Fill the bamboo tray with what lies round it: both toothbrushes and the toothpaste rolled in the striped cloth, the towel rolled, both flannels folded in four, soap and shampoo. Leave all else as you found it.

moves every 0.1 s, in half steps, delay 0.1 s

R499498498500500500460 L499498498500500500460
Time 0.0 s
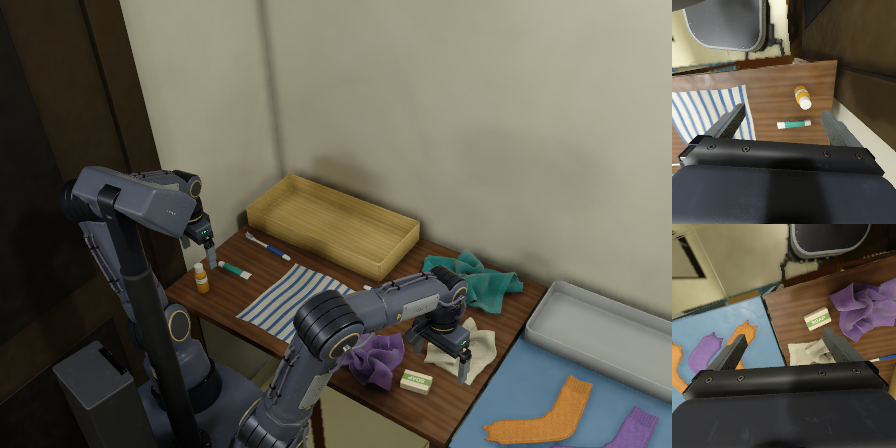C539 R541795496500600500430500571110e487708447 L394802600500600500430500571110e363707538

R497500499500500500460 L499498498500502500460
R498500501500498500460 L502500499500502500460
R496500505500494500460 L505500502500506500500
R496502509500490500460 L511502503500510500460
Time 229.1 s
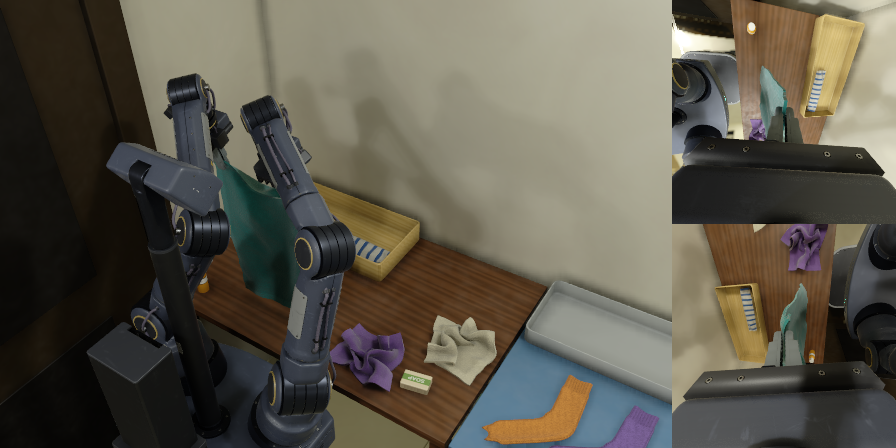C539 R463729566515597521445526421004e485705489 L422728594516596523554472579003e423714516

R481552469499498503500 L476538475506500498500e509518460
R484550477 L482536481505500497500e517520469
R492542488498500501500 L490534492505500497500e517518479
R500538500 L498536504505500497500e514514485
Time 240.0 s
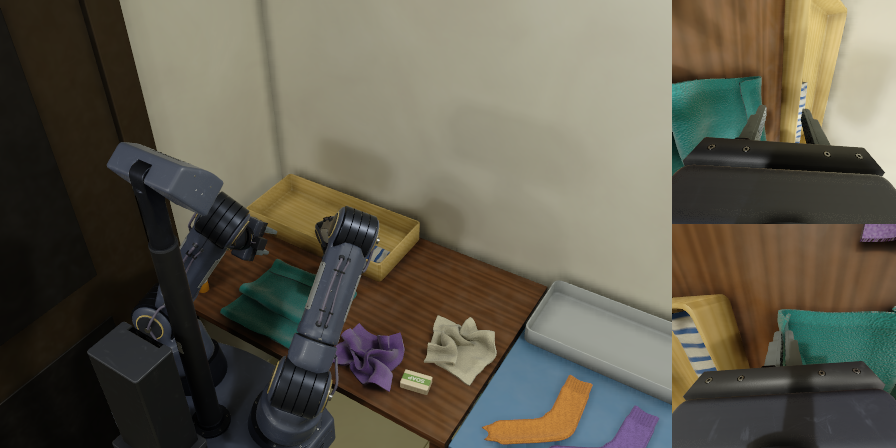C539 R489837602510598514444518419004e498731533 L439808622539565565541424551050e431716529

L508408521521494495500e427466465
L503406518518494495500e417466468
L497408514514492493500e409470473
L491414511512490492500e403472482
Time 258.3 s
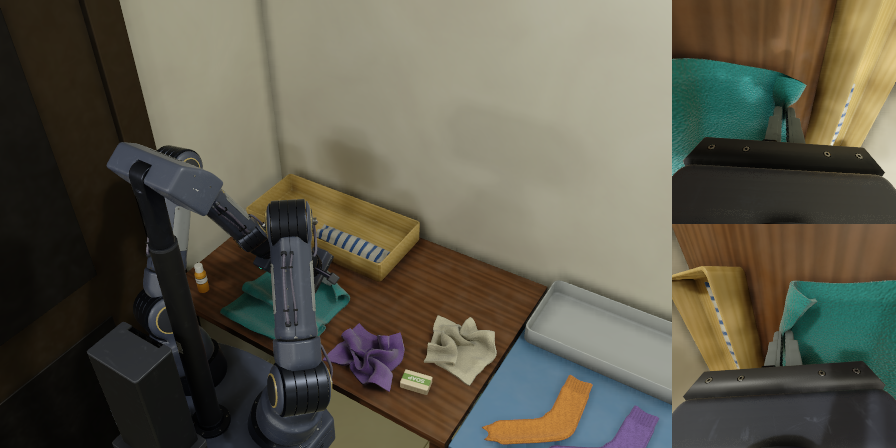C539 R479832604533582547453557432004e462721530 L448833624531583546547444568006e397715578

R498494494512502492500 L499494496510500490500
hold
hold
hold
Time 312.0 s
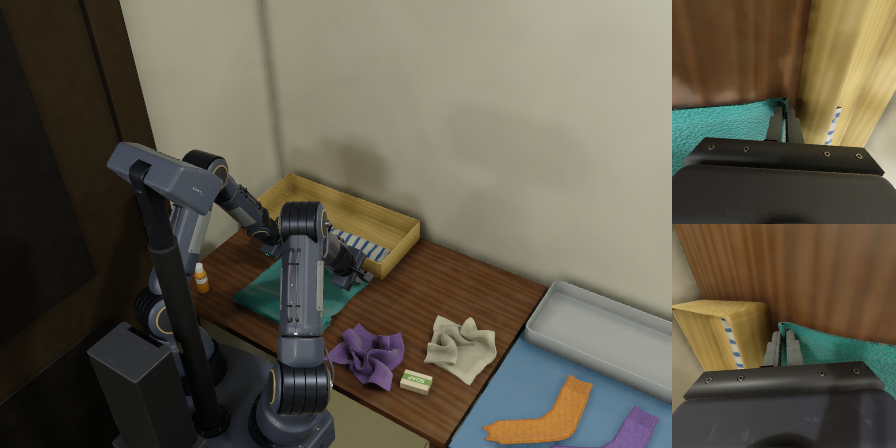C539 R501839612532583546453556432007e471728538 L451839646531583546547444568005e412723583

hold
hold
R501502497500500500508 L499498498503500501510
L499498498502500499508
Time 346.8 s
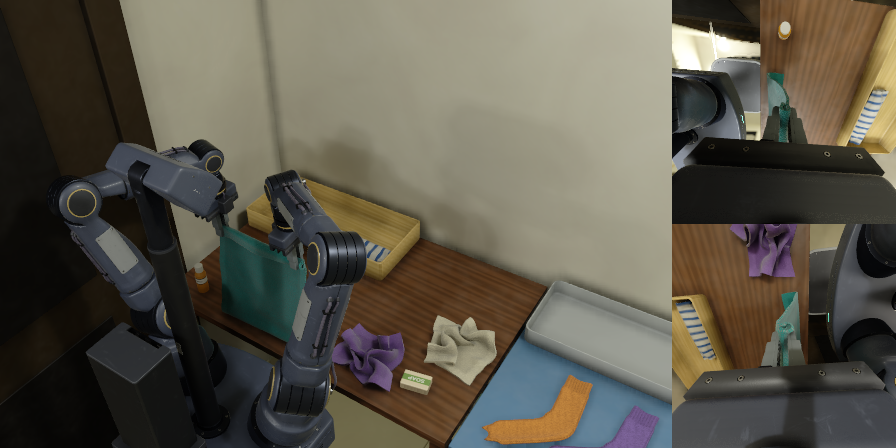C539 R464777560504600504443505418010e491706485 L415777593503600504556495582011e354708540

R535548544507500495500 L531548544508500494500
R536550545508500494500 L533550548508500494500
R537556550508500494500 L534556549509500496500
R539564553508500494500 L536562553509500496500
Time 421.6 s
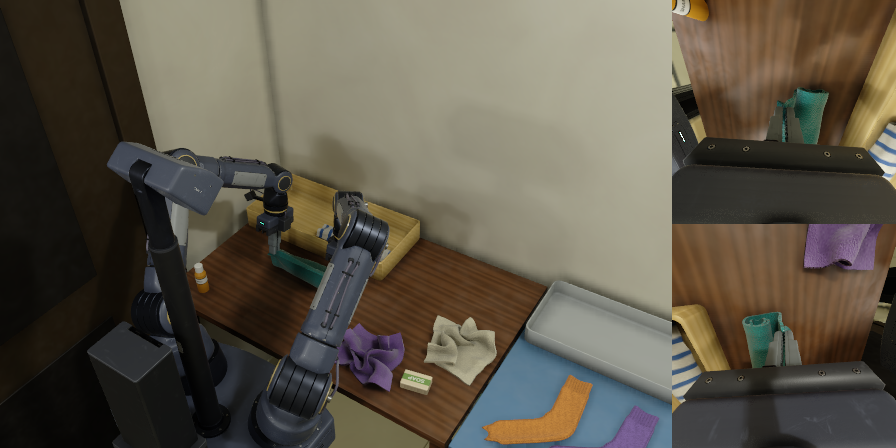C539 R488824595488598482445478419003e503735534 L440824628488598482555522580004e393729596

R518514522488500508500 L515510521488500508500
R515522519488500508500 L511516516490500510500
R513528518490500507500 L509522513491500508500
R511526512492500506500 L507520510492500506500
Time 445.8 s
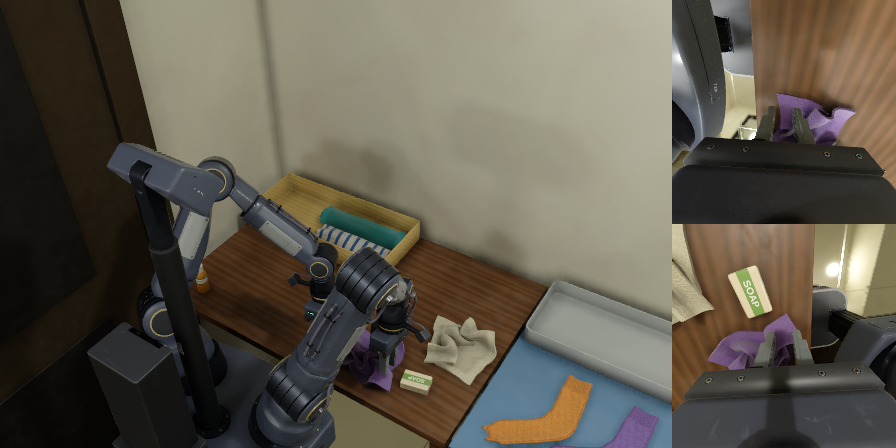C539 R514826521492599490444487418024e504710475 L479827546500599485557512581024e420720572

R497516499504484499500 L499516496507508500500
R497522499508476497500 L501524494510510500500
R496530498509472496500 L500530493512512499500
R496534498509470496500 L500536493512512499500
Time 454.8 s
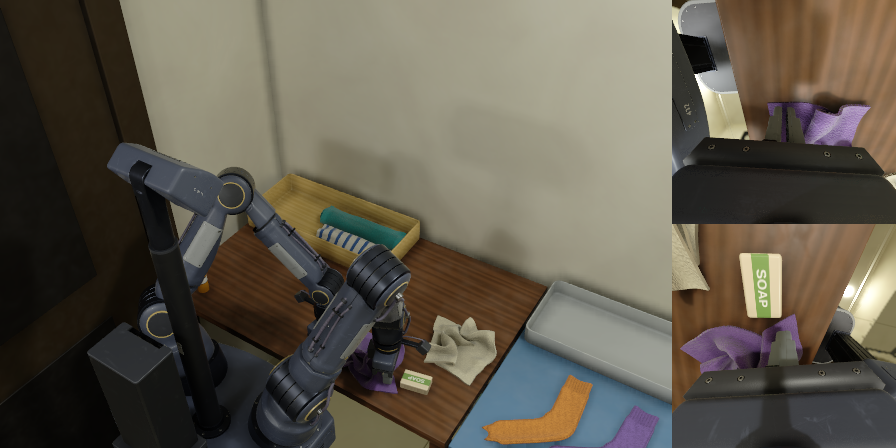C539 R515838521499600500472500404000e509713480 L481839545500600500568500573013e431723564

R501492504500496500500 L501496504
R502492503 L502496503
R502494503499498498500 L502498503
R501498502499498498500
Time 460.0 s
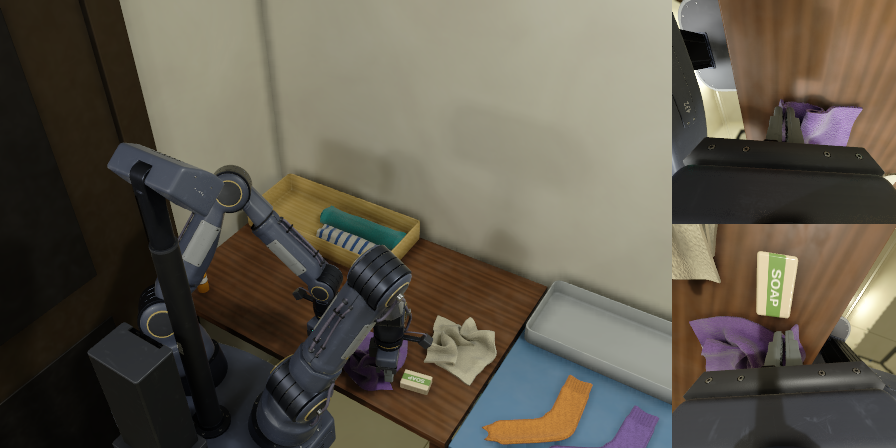C539 R515837523500600500481500402004e508713479 L480837547500600499564500577005e429722565

R488462508500516500500 L488460511500496500500
R487464509500514500500 L486462512
R484462511500514500500 L483464514500498500500
R481460515500514500500 L480460516500496500500
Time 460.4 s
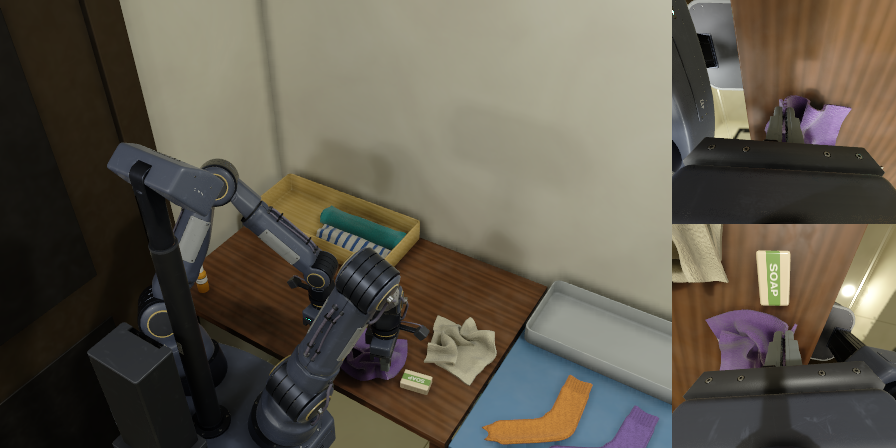C539 R513829524500600500470500405004e503710475 L478829549500600500562500578005e422718566

R478458518500514500500 L476458519
R476456519500514500500 L473456521500496500500
R473456521498514501500 L473456524500496500500
R473456524500516500500 L469456526500496500500
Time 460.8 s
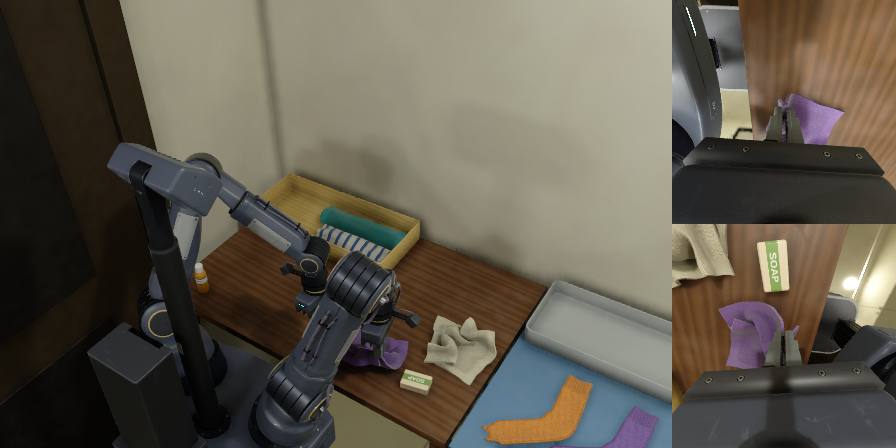C539 R510820528500600500461500408004e499709471 L473820553500600499560500580005e412714567

R471454525500514500500 L468456527
R469454526500514500500 L466454528500496500500
R468454527500512500500 L466454528
R469456526500512500500 L466456528
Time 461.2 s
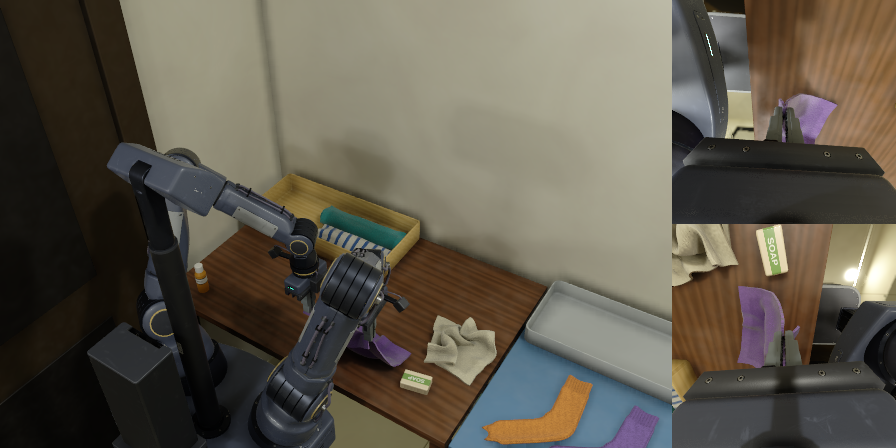C539 R504811533500600500452500413004e496708469 L467811559500600499559500581005e401711567

R469458526500510500500 L468458527500498500500
R469460526500510500500 L468460527500496500500
R469462526500508500500 L468462527
R471466525 L468464527
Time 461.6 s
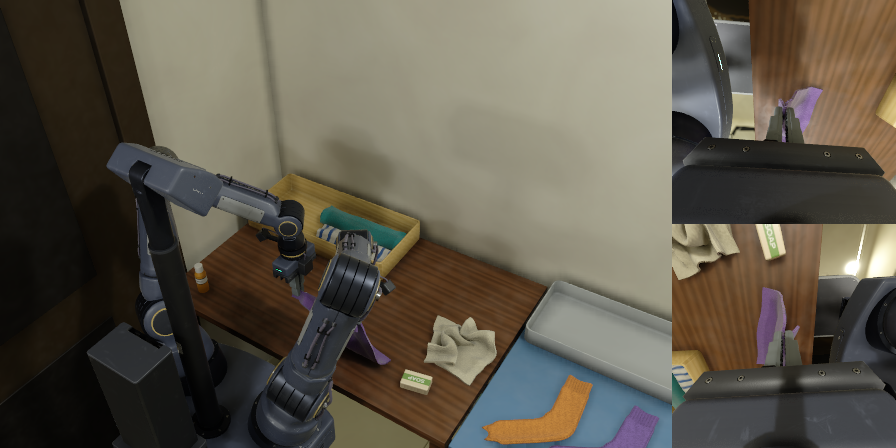C539 R498802539501600500445500416004e496708469 L461802565500600499557500582005e390708566

R474468523501502502500 L471468525
R474470523501502502500 L471470525
R473472521 L470472523
R472474522 L471474525
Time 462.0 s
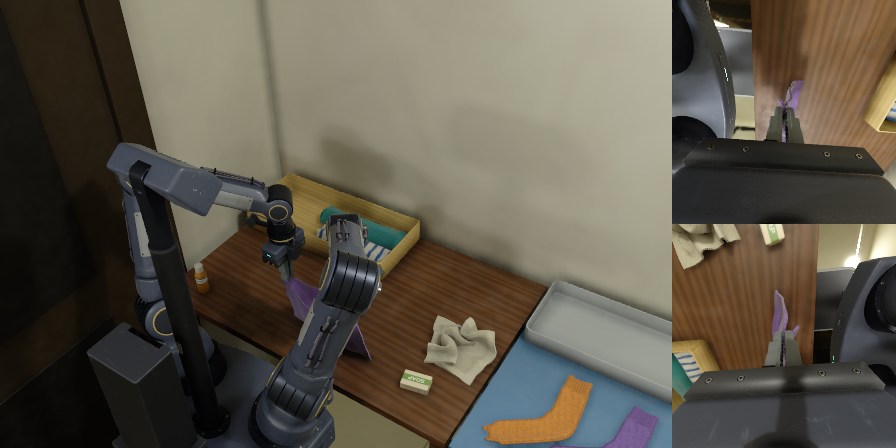C539 R492795544500600500443500418004e496708472 L454795570500600499557500582005e382707563

R473472524 L468472527
R473472524 L468472527
R473474524 L468474527501498502500
R474476523 L468476524
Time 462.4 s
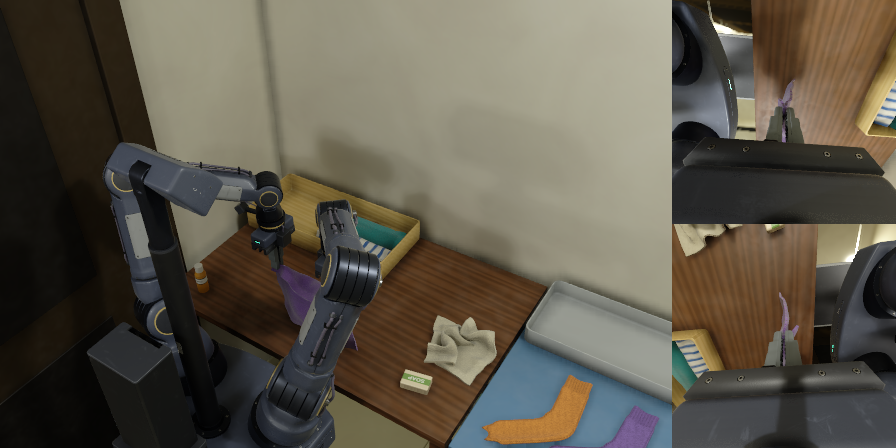C539 R487790549500600500443500418004e497708475 L448790576500600499557500582005e375707561

R475478520 L472478522
R477482516 L475482520500500500500
R482484513 L480486516
R488488511 L485488510
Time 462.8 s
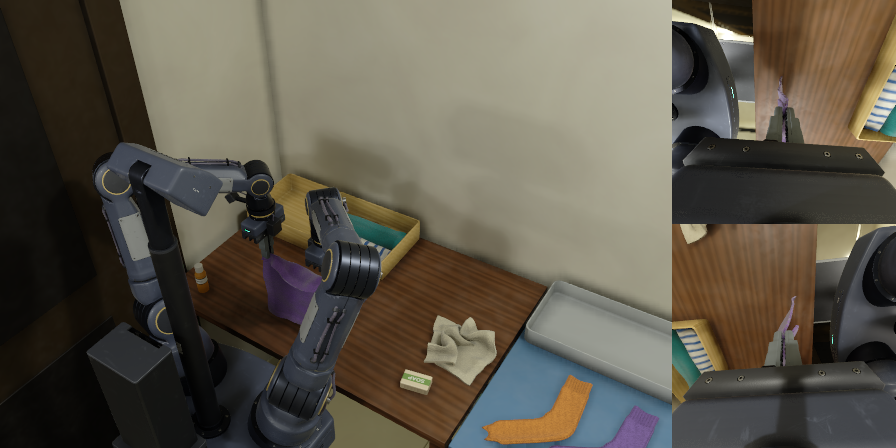C539 R482785554500600500443500418004e497708479 L442785581500600499557501582005e370707558

R492492506 L490492507
R497498502
L497498499
R499498498
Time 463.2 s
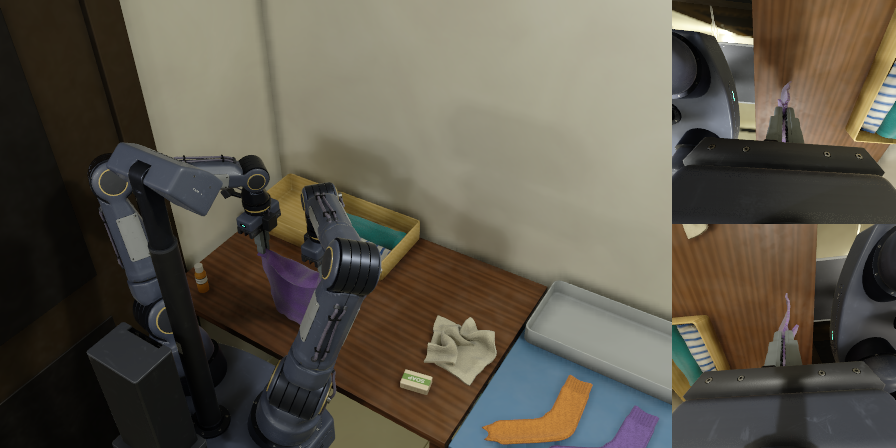C539 R480784555500600500443500418004e497708481 L440784583500600499557501582005e369707558

hold
hold
hold
R501500497 L501498497
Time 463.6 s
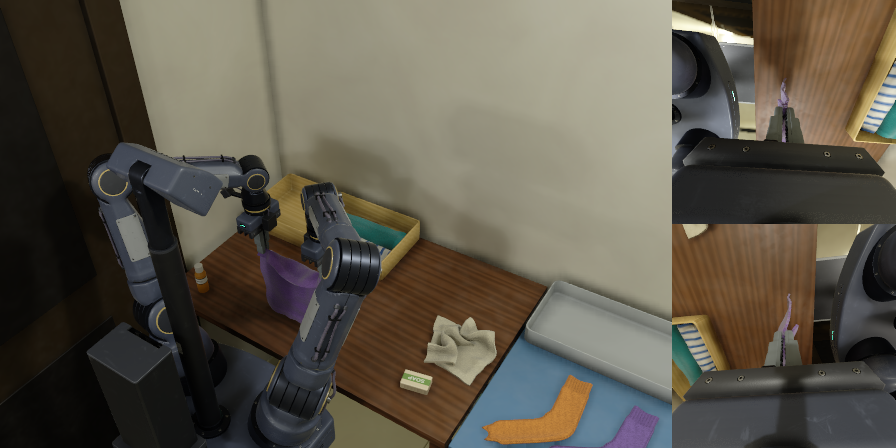C539 R480784556500600500443500418004e497708481 L440784583500600499557501582005e369707557

hold
R501500497 L501500497
hold
hold
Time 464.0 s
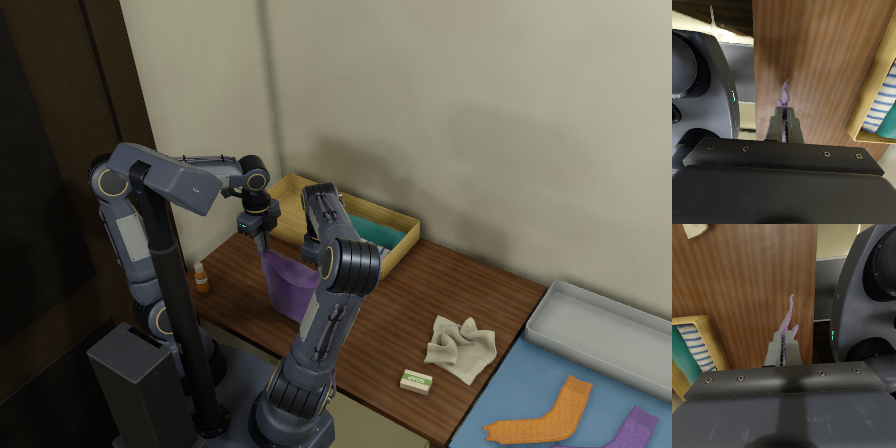C539 R480784555500600500443500418004e497708481 L440784583500600499557501582005e369707558

hold
hold
hold
hold
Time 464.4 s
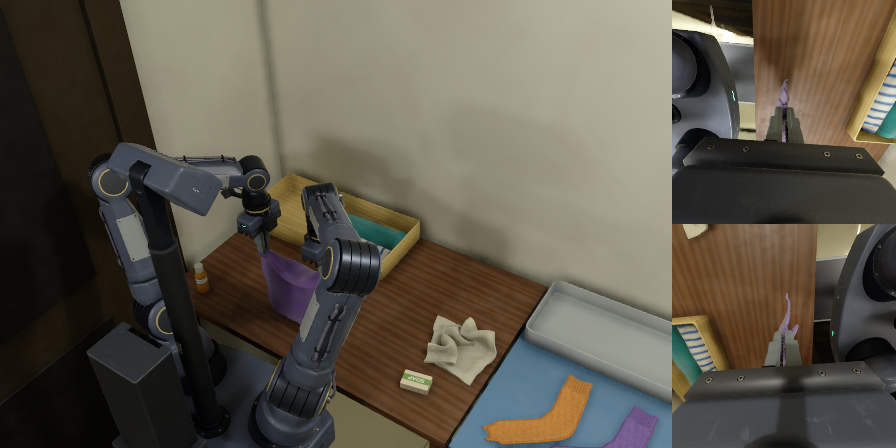C539 R480784555500600500443500418004e497708481 L440784583500600499557501582005e369707558

hold
hold
hold
hold
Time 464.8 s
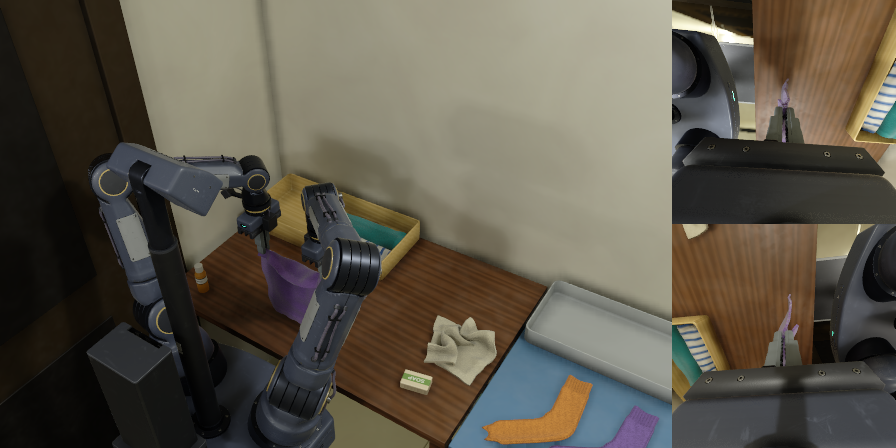C539 R480784555500600500443500418004e497708481 L440784583500600499557501582005e369707558

hold
R499502496 L498500497
R500506493 L492504496
R501510487 L488508494
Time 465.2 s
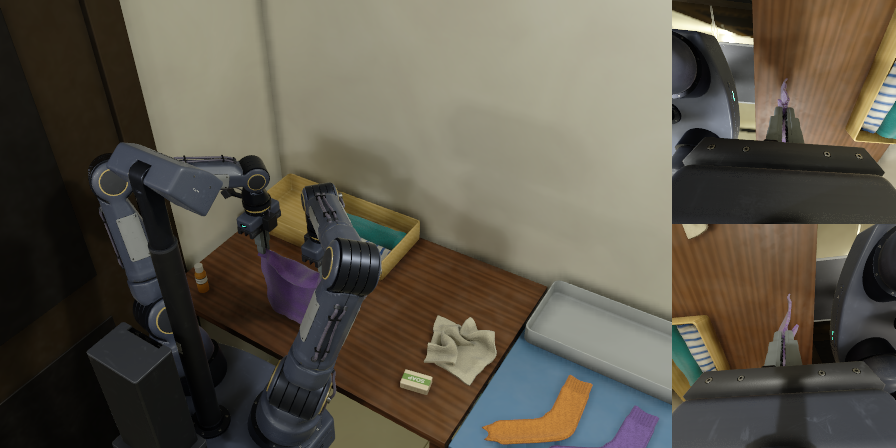C539 R480784555500600500443500418004e497708481 L440784583500600499557501582005e369707558

R499514484 L485510493
R499518484 L484514494
R499520484 L484516494502500499500
R500520486 L487516495
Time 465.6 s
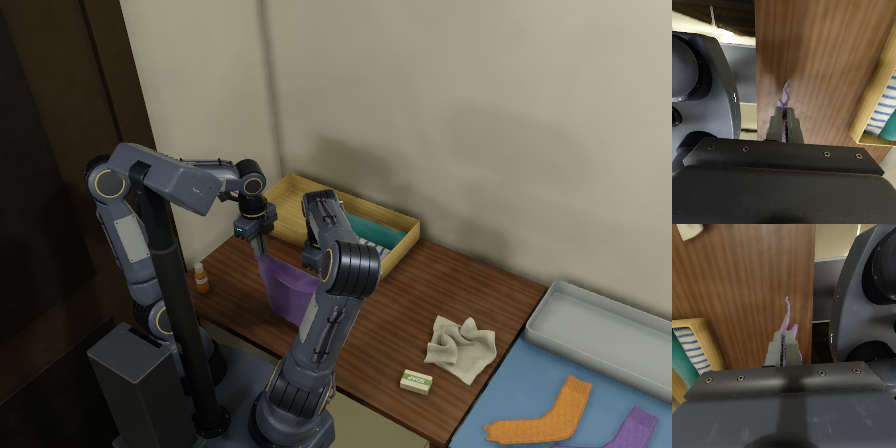C539 R480787553500600500443500418004e497708479 L438786582500600499557501582005e367707556

R499520488 L492516496
R499518496 L497516499
R501520502 L501518502
R503518505 L502518503
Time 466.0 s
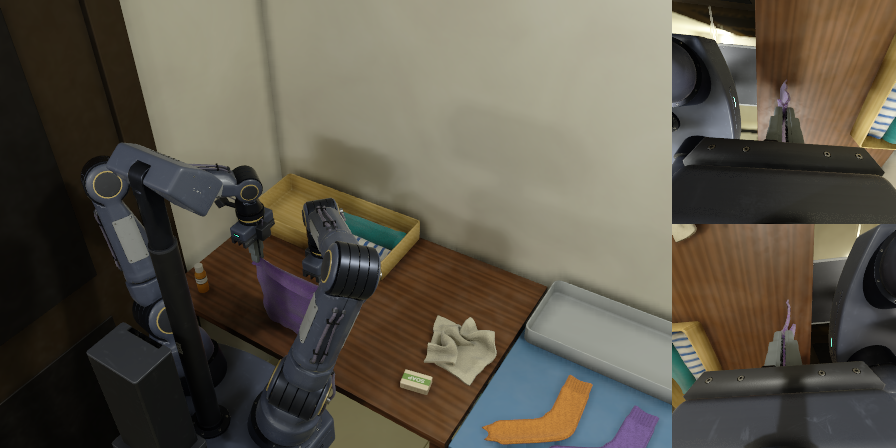C539 R480791551500600500443500418004e497708479 L436790582500600500557500582005e366707556

R506518505 L505518507
R508516509 L507516510
R510516515 L510516515
R514514520 L514516520
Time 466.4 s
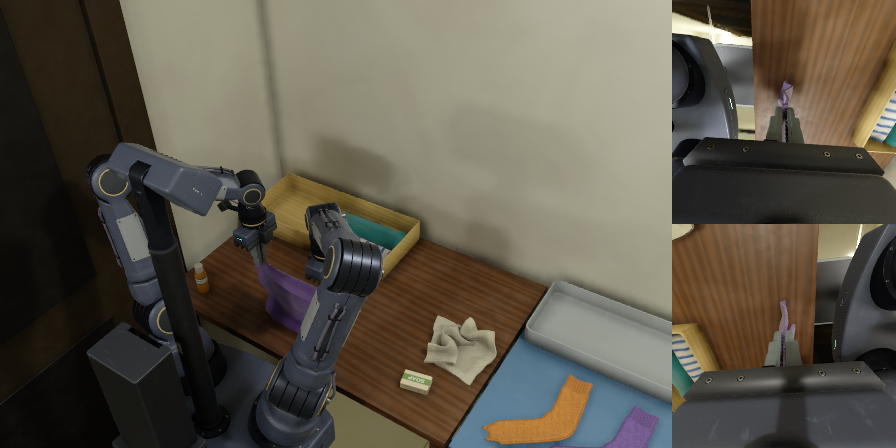C539 R482795553500600500443500418004e498708482 L437794583500600500557500582005e369707558

R515514521 L515516521
R516514523 L516514523
R516516523 L516514523
R515518521 L515518521
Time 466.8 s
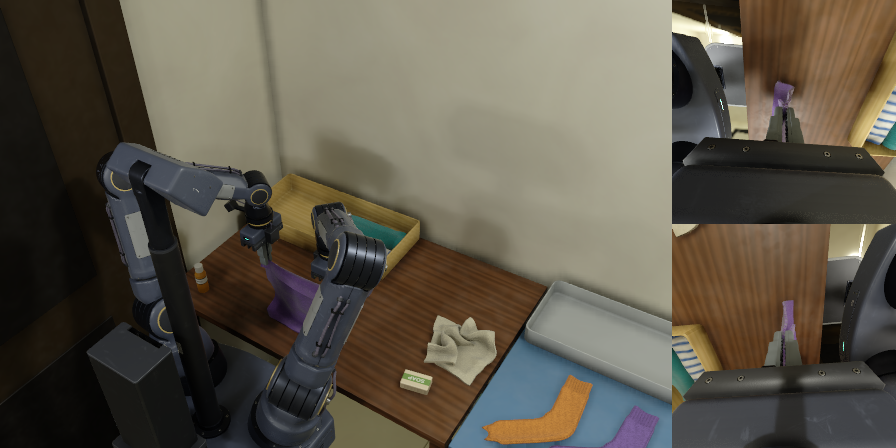C539 R485799557500600500443499418004e500709487 L440798588500600500557500582005e373708562

R516522520 L515522521
R515524519 L514522520
R514524520498500501500 L514524520498500501500
R514526520 L514526520
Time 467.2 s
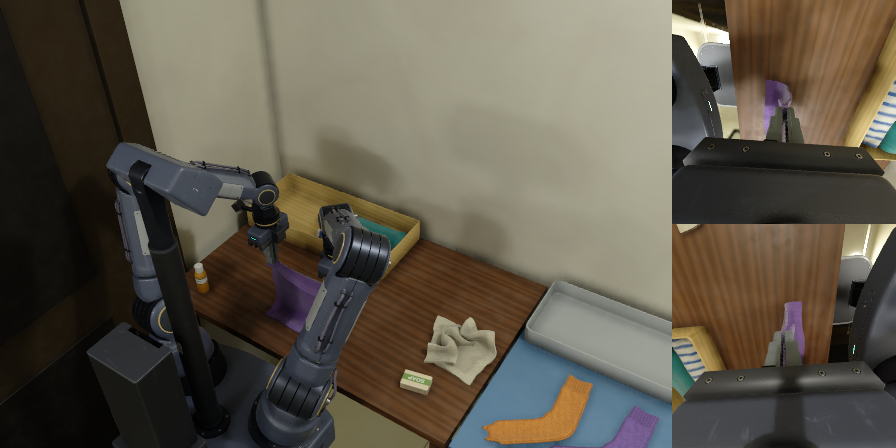C539 R488804562500600500443500418004e502711493 L444802593500600500557500582005e378709566

R514528520498500501500 L515528521497498502500
R514526520498502501500 L514526520
R515526519498502501500 L514524520498500501500
R516528520497500502500 L515526521498500501500
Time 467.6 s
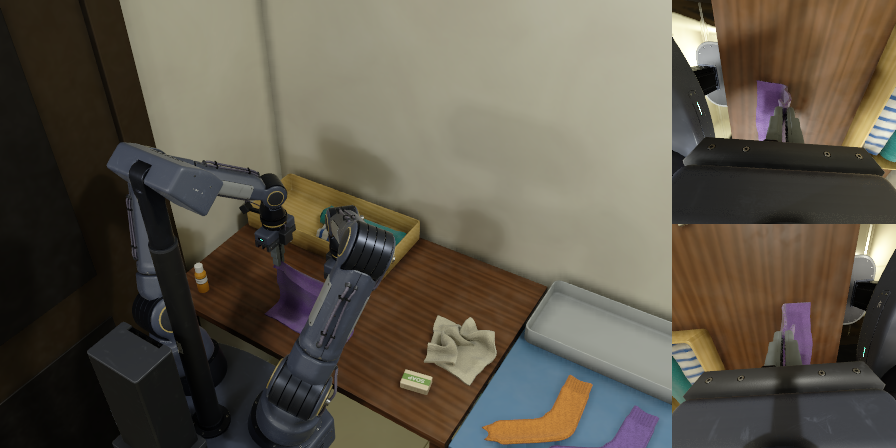C539 R491809567499600498443497418004e504714499 L447808597499600498556503583005e384711572

R518528522497500502500 L516530523497500502500
R518532526497500502500 L517532525497500502500
R518532526497500502500 L518532526497500502500
R517530525 L517530525497500502500
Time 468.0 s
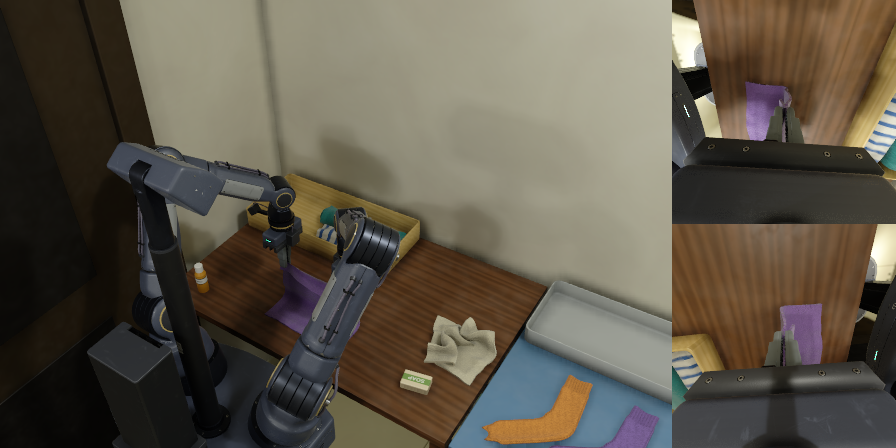C539 R495816572497600496443495418004e507718507 L450814602497600496557505582005e391715578

R516526520497502502500 L515528521497500502500
R512520514 L510520515
R507512510498500501500 L507512510498498501500
R503506505
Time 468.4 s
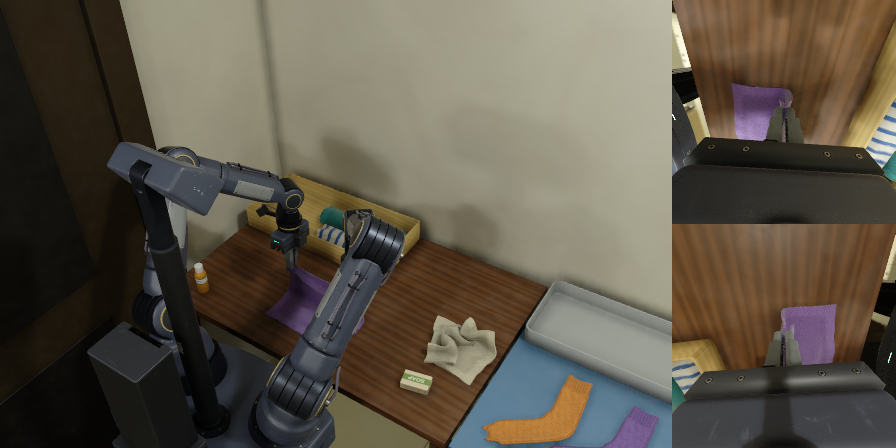C539 R498821576495600493443491418004e509723513 L454820607496600493557508582005e396719583

L500500500500500500500
hold
R498498497
hold
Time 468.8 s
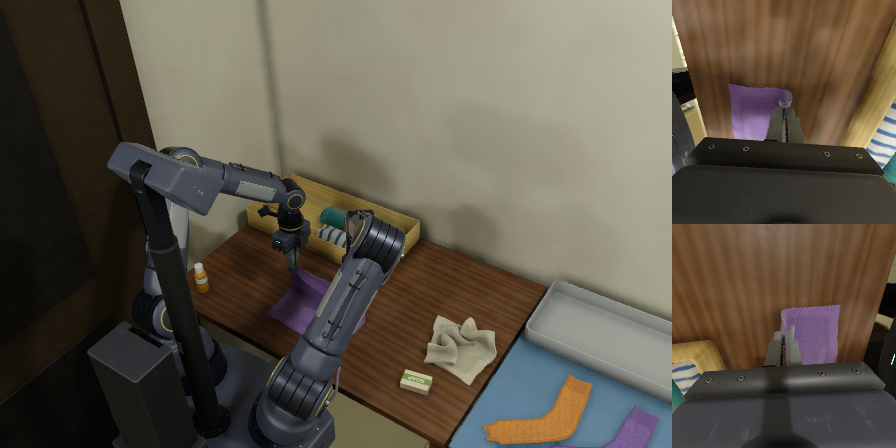C539 R499822577495600493443492418004e510724514 L454821608496600493557508582005e397720584

hold
R498500497498500501500 L498502497498500501500
R495502496497500502500 L495504493497500502500
R493504493493500505500 L492508488495498506500
R490504490492500506500 L490510485493498507500
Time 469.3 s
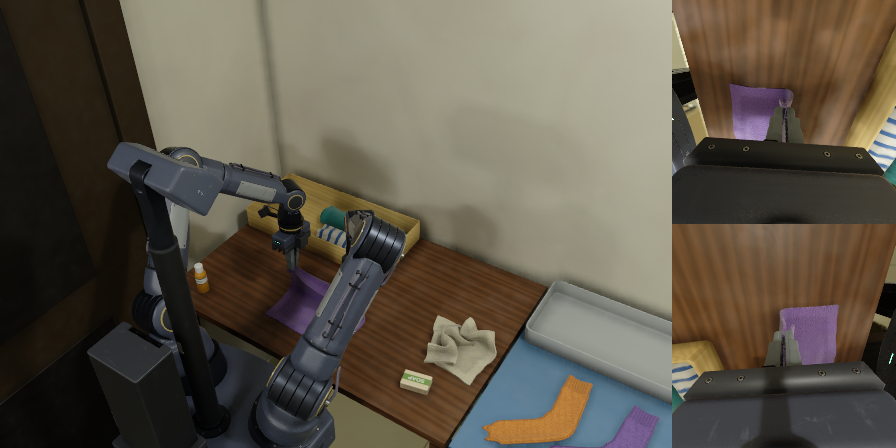C539 R498823577494599491443490418004e510724515 L454822607495599492557510582005e397720584

R491506487492500506500 L489512484492500506500
R490508485492500506500 L489512484492500506500
R489510484492500506500 L487514482492500506500
R489512484492500506500 L487514482490500507500
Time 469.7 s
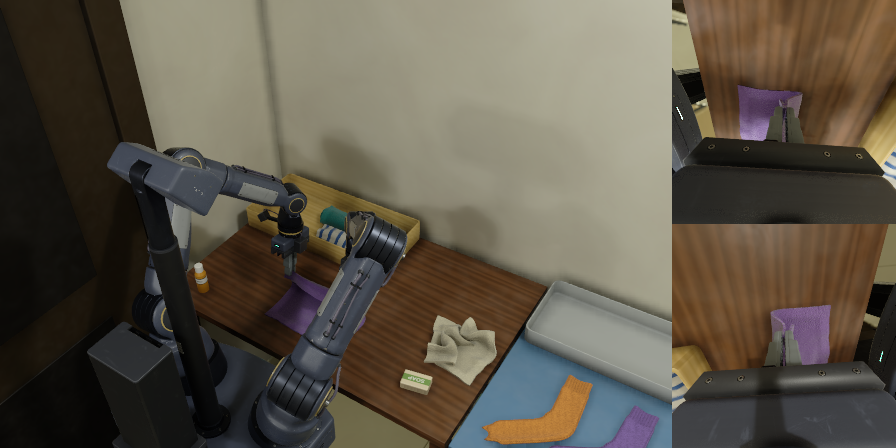C539 R496824574490598486444483419004e511725516 L452824604490599486556517581004e399721586

R487514482492500506500 L486514480490500507500
R486514480492500506500 L486512480492500506500
R485514479492500506500 L485512479492500506500
R484512477492500506500 L485512479492500506500
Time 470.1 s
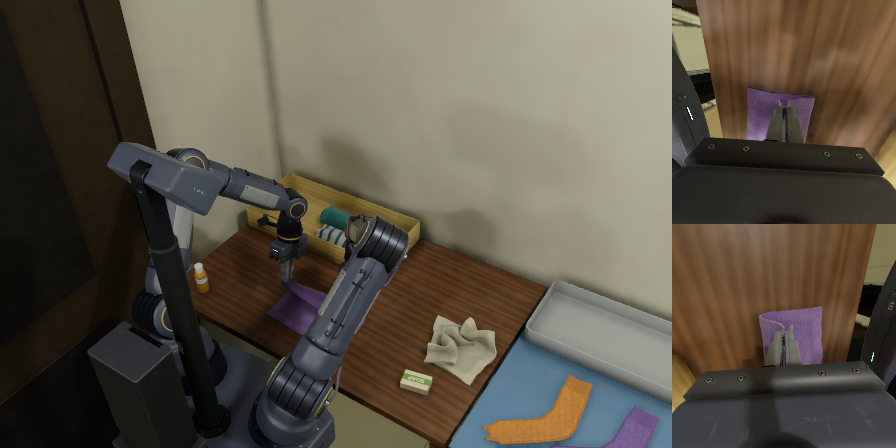C539 R494827571486597480445476420004e512727518 L449828601486597480555525580004e400723587

R484512477492500506500 L484512477492500506500
R484510477492500506500 L484510477492500506500
R483508475492500506500 L483508475492500506500
R483506473492500506500 L483506475493500505500
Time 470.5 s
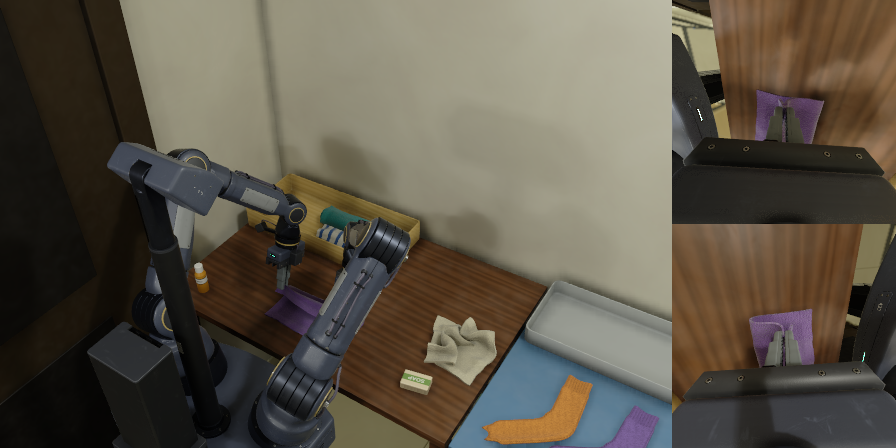C539 R491830567482595474446469422004e512728519 L446830596482595474554531578004e401724588

R485506474493500505500 L483506475493500505500
R485506479493500505500 L485506479493500505500
R489504484495500503500 L489504484495500503500
R491502487 L491502487497500502500
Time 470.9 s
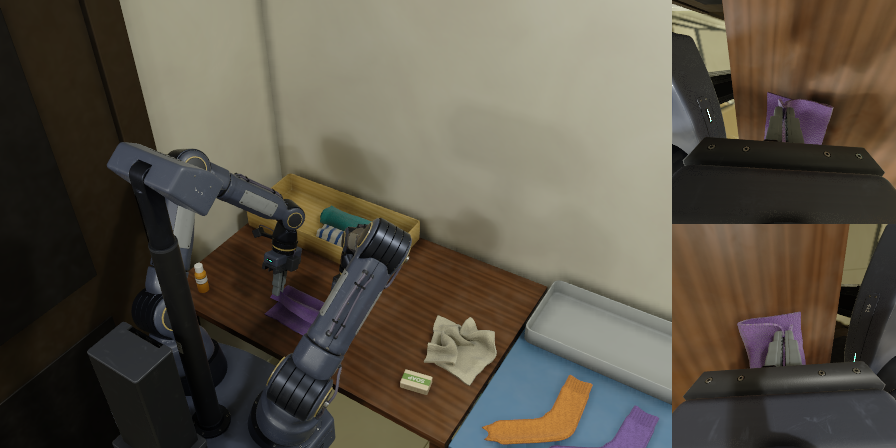C539 R488832562479593470447463423004e513729519 L443832592479593470553537577004e401724589

R495500493498500501500
R498500497
hold
hold
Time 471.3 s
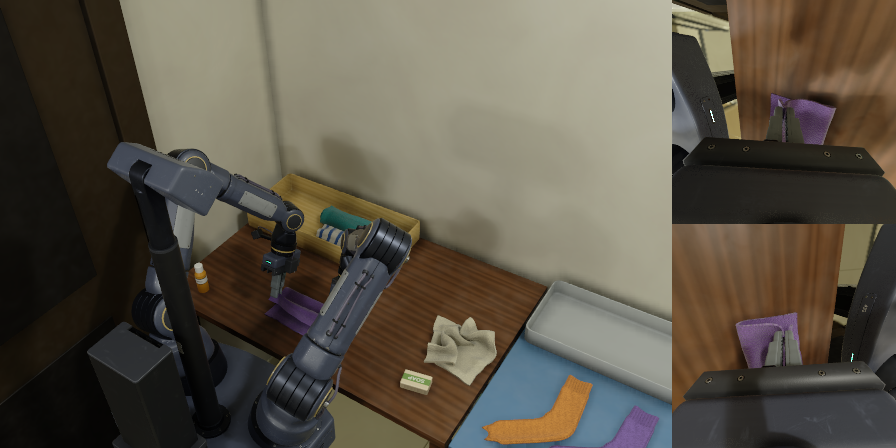C539 R487832561479593469448462424004e513729519 L442832591479593469553538576004e400724589

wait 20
R502498503 L501500502
R505500507502500499500 L503500505502500499500
R508500509505500497500 L507500510503500498500
R510500510507500495500 L510500510505500497500
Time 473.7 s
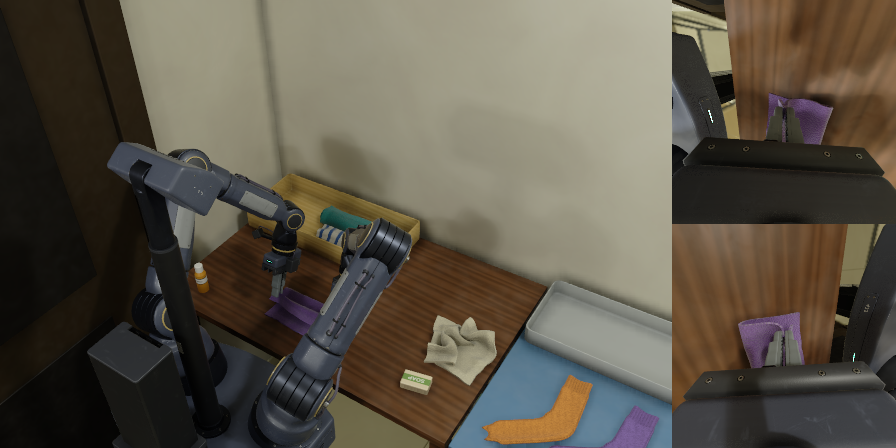C539 R488832562479593470447463423004e513729519 L443832592479593470553537577004e401724589

R508500512507500495500 L508502509507500495500
R507502510507500495500 L505504507508500494500
R503504505508500494500 L502504503508500494500
R502508499508500494500 L500506500507500495500
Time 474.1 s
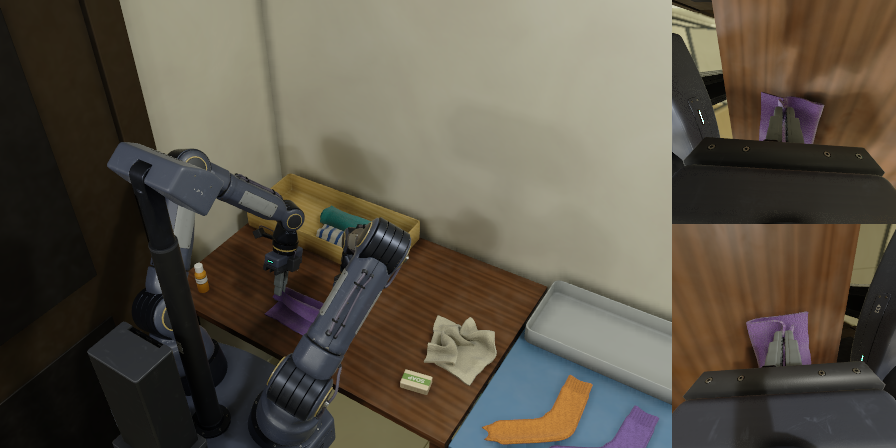C539 R490833564482595474446469422004e513729519 L444833594482595474554531578004e401724589

R498510497508500494500 L499510498508500494500
R498512497508500494500 L498512497508500494500
R498512497510500493500 L498514497508500494500
R498512497508500494500 L498512497508500494500
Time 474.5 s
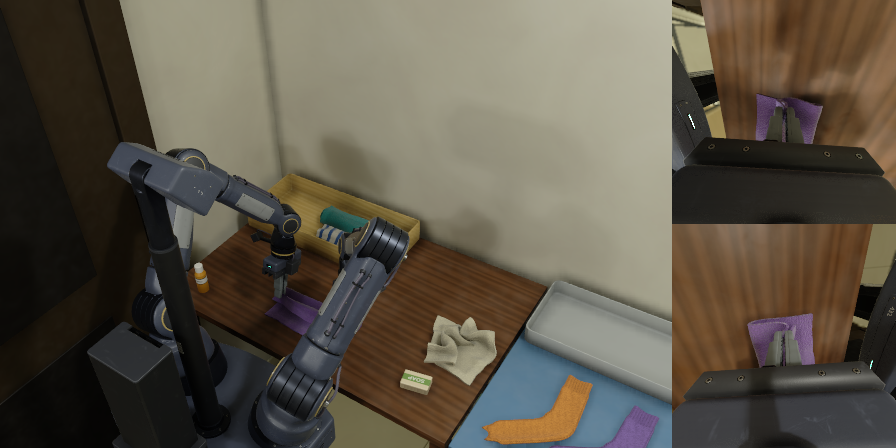C539 R489835564486597480445476420004e512727518 L444835594486597479555525580004e400723588

R498512497510500493500 L498512497510500493500
R497512495510500493500 L497510495512500492500
R497510495510500493500 L497510495512500492500
R497508495510500493500 L497508495510500493500
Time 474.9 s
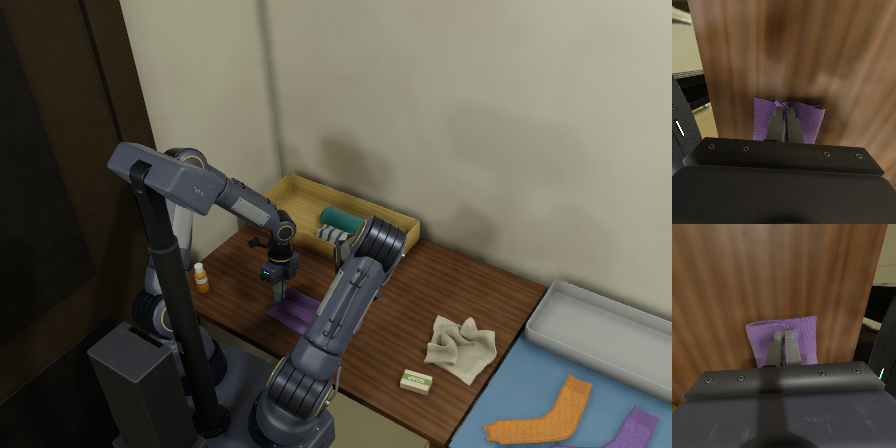C539 R489838564491599486444483419003e510726517 L444838593491599486556517581004e399722586

R497506495508500494500 L497508495508500494500
R498506494505500494500 L498504497507500495500
L499502498
hold
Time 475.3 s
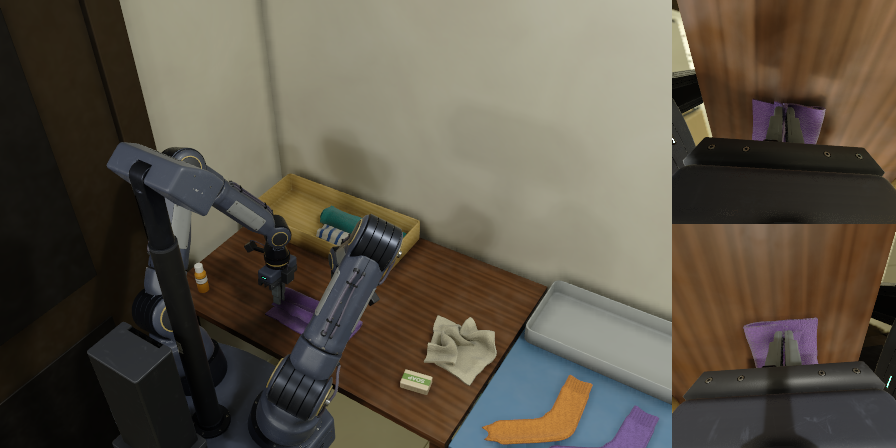C539 R489839563495599492444490418003e509724516 L444839592494599491556511582004e399720585

hold
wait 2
R500494500498500501500 L500494500
R504488502 L502486503498500501500
R506480505497502502500 L506476508
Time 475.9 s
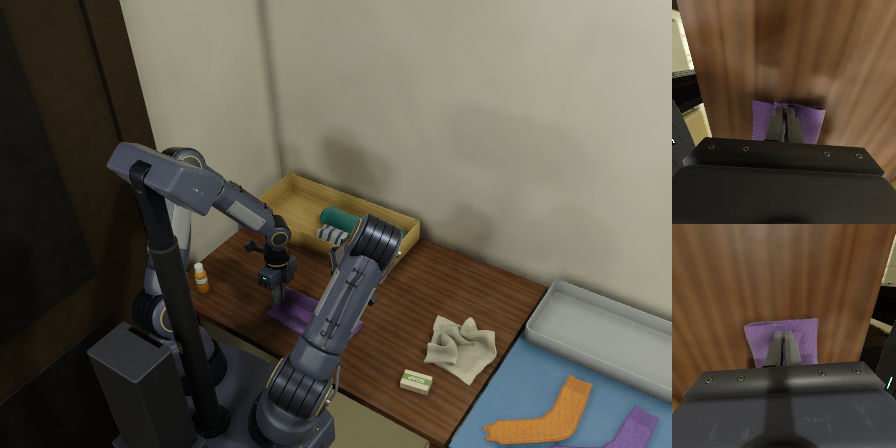C539 R489839563494599491444490418003e508724516 L444839593494599491556511582004e399720584

R508474509495502503500 L508470512498500504500
R510470510 L509468513
R512470514499500503500 L512468514
R510474515 L513472515
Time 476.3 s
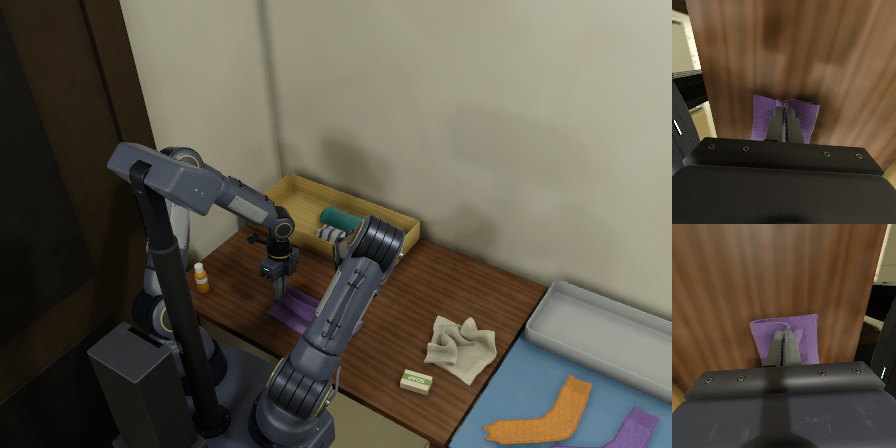C539 R490834565492599489443486419003e509724515 L445834595492599489556513582004e397720584

R511478516500500500500 L513476518
R513480518 L513480518
R514478520502500499500 L514480520502500499500
R515480521503500498500 L514480520
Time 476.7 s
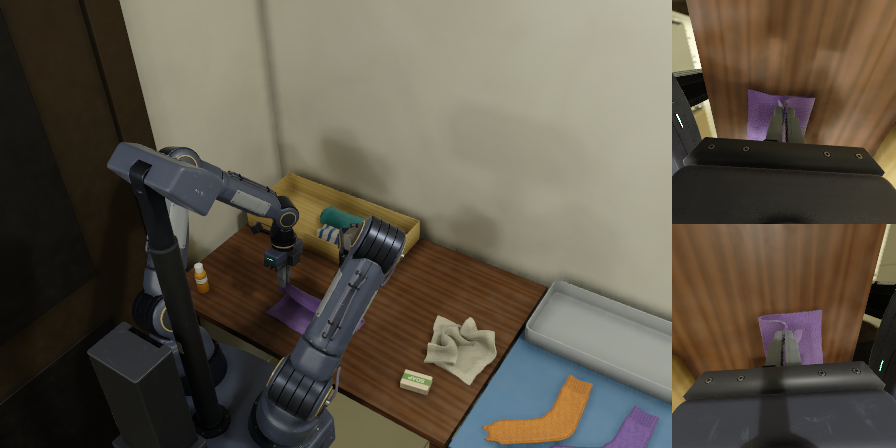C539 R493829569492599489443486419003e510723514 L448828599492599489556513582004e397719584

R515482521 L515482521503500498500
R514486520503500498500 L514486520
R514488520503500498500 L514488520503500498500
R514492517503500498500 L513490518503500498500
